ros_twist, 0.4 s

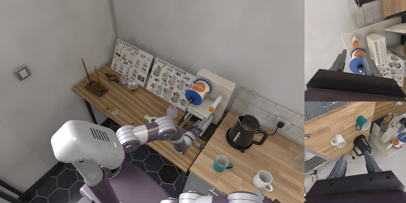R 388 -457 389, 66 31 -69, -5 93 38, 52. L 610 -32 331, 100 -1 -1, 0 48 -88, 50. Base. Camera -106 -234 1352, 49 40 -77, 63 -78 -1

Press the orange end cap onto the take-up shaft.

right_twist: {linear: {x: 0.001, y: 0.000, z: 0.000}, angular: {x: 0.00, y: 0.00, z: 0.00}}
right_gripper: {position: 0.052}
left_twist: {linear: {x: -0.017, y: 0.000, z: -0.002}, angular: {x: 0.00, y: 0.00, z: 0.00}}
left_gripper: {position: 0.050}
cmd_vel: {linear: {x: 0.000, y: 0.000}, angular: {z: 0.000}}
